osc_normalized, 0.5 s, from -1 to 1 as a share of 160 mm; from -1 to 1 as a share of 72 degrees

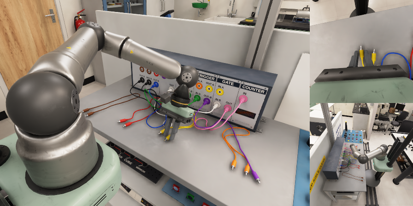R 379 -73 839, -38 3 -92, 9 100 0, 18. Base. Camera -78 -336 1306, 69 50 -53, 59 -81 1

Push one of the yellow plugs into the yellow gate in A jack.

[0.002, 0.001, -0.027, -0.002, -0.005, -0.001, 0.99, 0.000, 0.000, 0.000]
